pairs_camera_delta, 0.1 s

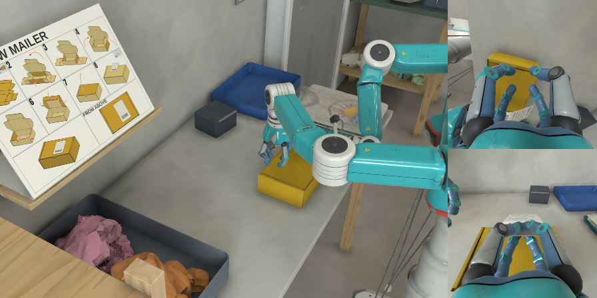R 255 -29 1579, -82 -14 55, 50 26 82, 1, tips 0 -7 123, 8 0 123, 0 8 123, -8 0 123. L 152 30 1480, 0 82 58, -88 27 -38, 36, tips 0 24 123, 24 0 123, 0 -25 123, -24 0 123. Base. Camera 1868, 1 -81 -59

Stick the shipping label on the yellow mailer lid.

R: position x=+16 y=+16 z=-19 rotation rx=+0.5 ry=-1.1 rz=-0.2 grip=-1 thumb thumb_x=+0 thumb_y=+5 thumb_z=-2 index index_x=-6 index_y=+2 index_z=-3 middle middle_x=+0 middle_y=-5 middle_z=-2 ring ring_x=+5 ring_y=+2 ring_z=-2 | L: position x=+0 y=+0 z=+0 rotation rx=+0.0 ry=-0.1 rz=+0.0 grip=+1 thumb thumb_x=+0 thumb_y=+0 thumb_z=+0 index index_x=+0 index_y=+0 index_z=+0 middle middle_x=+0 middle_y=+0 middle_z=+0 ring ring_x=+0 ring_y=+0 ring_z=+0
